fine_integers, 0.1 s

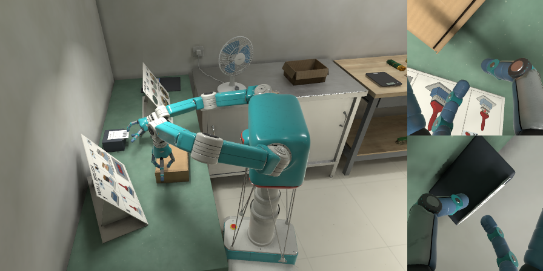R 785 -129 80, 84 27 -46, 45 9 89, 24, tips 0 -19 123, 96 0 109, 0 19 123, -96 0 108. L 515 207 155, 1 -1 -100, -99 -16 -1, 24, tips 0 19 123, 96 0 109, 0 -19 123, -97 0 108. Base. Camera 220 1138 1045, 9 -79 -60, -99 -10 -2
78467,-12926,7977,13896,18013,11379,2409,0,-1891,12305,9618,0,10853,0,1858,12301,-9625,0,10842,51536,20653,15521,23892,-20374,201,2396,0,1855,12302,9587,0,10857,0,-1881,12283,-9663,0,10811,0,0,0

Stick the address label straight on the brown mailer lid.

79801,-12558,7452,13815,17972,11390,2437,0,-1827,12296,9604,0,10822,0,1866,12284,-9699,0,10802,51516,20686,15534,23889,-20374,208,2396,0,1862,12302,9595,0,10848,0,-1889,12257,-9582,0,10828,-2,1,-1
